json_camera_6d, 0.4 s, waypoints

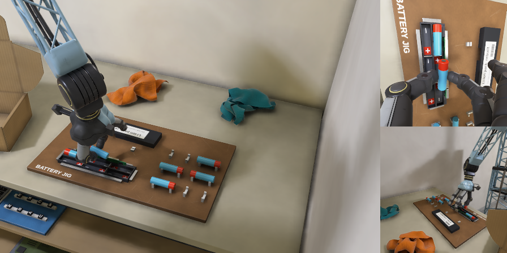R -257 60 1161, -7 54 84, 40 -76 52, 14, tips 0 -21 175, 30 94 176, 0 16 178, -30 97 176. Camera 839, 4 -79 -61
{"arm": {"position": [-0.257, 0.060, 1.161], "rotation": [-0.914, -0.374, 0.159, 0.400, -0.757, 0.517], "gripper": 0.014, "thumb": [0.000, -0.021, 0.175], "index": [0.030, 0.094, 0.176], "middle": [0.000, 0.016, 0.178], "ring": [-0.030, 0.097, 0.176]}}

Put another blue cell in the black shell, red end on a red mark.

{"arm": {"position": [-0.258, 0.074, 1.174], "rotation": [-0.916, -0.366, 0.165, 0.396, -0.758, 0.518], "gripper": 0.000, "thumb": [0.000, -0.014, 0.173], "index": [0.030, 0.094, 0.176], "middle": [0.000, 0.004, 0.173], "ring": [-0.030, 0.097, 0.176]}}
